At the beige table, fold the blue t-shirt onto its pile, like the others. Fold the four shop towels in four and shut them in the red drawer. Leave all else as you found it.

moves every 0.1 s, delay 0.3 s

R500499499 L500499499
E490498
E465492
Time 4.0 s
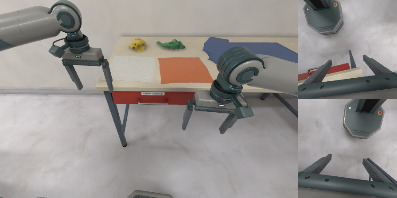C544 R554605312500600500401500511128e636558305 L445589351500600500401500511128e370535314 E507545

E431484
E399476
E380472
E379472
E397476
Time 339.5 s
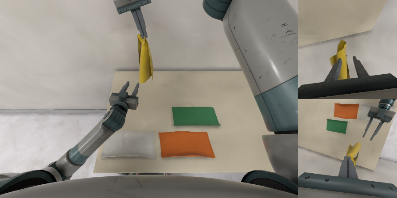C554 R498578391527596507404528495002e549521336 L482632366518525595402500519046e408650254 E500555

L540495498502495500496e552508503
L540492499502495500500e554507504
L540490499502495500500e553505505
L534490499501496500500
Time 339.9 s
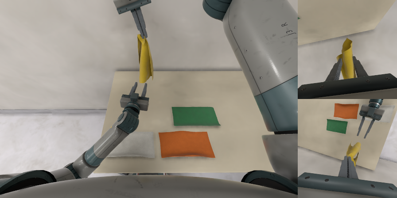C554 R498578391527596507404528495002e549521336 L494632365514523596401500515039e423654253 E500555

L527491499501497500500
L516493499
hold
hold
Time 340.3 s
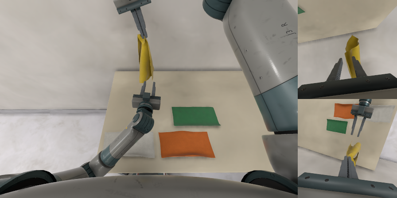C554 R498578391527596507404528495002e548521336 L505630365509521597400499510039e438656254 E500555

hold
L501499499
hold
hold
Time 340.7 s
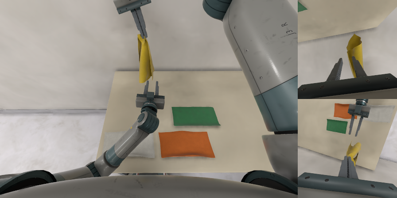C554 R498578391527596507404528495002e549520336 L508628365508521597400499509039e444656255 E500555

hold
L500499503
L501500508500500500497
L502501516
L503502522500501499500
L503503526
L503504528500501499495e498494523
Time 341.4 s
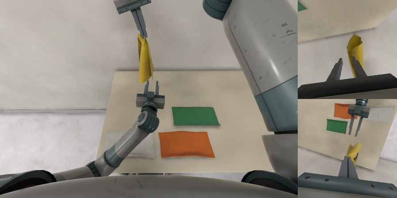C554 R498578391527596507404528495002e549520336 L508628366508521597400499509039e444656255 E500555

L502504528
L503505527
L502503523
L502502518
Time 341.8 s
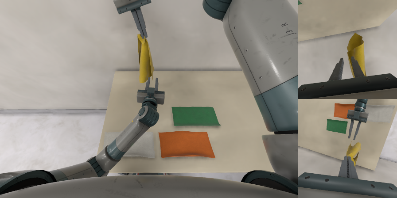C554 R498578391527596507404528495002e549520336 L509629374509521597400500509031e445655260 E500555

L501501511
hold
hold
L501499500500500500489
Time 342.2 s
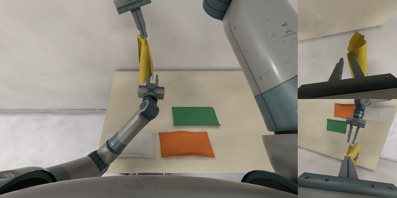C555 R498578391527596507404528495002e549520336 L509631381509521597400500509031e445653266 E500555

L501499499
hold
hold
L500499499500500500490
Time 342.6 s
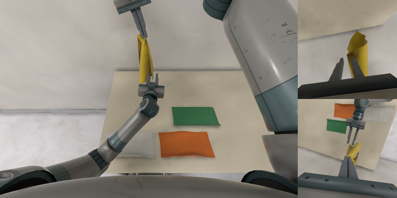C555 R498578391527596507404528495002e549520336 L510631383509521597400500509030e445653267 E500555

hold
L500499499500500500490
hold
hold
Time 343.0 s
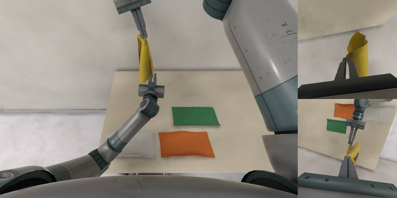C555 R498578391527596507404528495002e549520336 L510631383509521597400500509010e445653267 E500555

hold
hold
hold
hold
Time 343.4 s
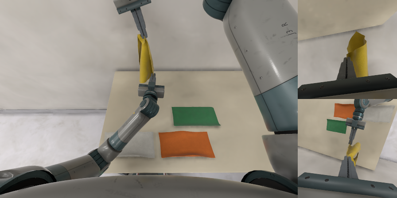C555 R498578391527596507404528495002e549520336 L510631383509521597400500509002e445653267 E500555

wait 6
R500501499501500501500 L496500497501501502500
R501503500501501502500 L491501496502503504500
R501506501502501504500 L483503494504505506500
R501508502503501506500 L475505493506507509500e452498497
